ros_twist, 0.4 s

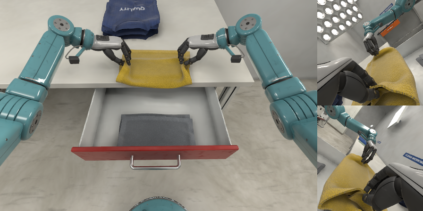R 654 -100 847, 6 38 -92, 27 89 38, 1, tips 16 41 122, 21 57 124, 4 57 124. L 657 127 842, 7 -37 -93, -28 88 -38, 0, tips 15 -36 126, 21 -53 126, 3 -50 127. Base. Head 0 56. Camera 187 0 1239, 56 0 -83, 0 -100 0

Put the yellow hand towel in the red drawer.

right_twist: {linear: {x: -0.001, y: 0.000, z: 0.004}, angular: {x: 0.00, y: 0.00, z: 0.00}}
right_gripper: {position: 0.000}
right_thumb: {thumb_x: 0.001, thumb_y: 0.006, thumb_z: -0.001}
right_index: {index_x: 0.000, index_y: -0.006, index_z: -0.002}
right_middle: {middle_x: 0.002, middle_y: -0.009, middle_z: -0.002}
left_twist: {linear: {x: 0.000, y: 0.000, z: 0.005}, angular: {x: 0.00, y: 0.00, z: 0.00}}
left_gripper: {position: 0.000}
left_thumb: {thumb_x: 0.000, thumb_y: 0.000, thumb_z: 0.000}
left_index: {index_x: 0.000, index_y: 0.000, index_z: 0.000}
left_middle: {middle_x: 0.000, middle_y: 0.000, middle_z: 0.000}
cmd_vel: {linear: {x: 0.000, y: 0.000}, angular: {z: 0.000}}
head: {pan: 0.00, tilt: 0.00}
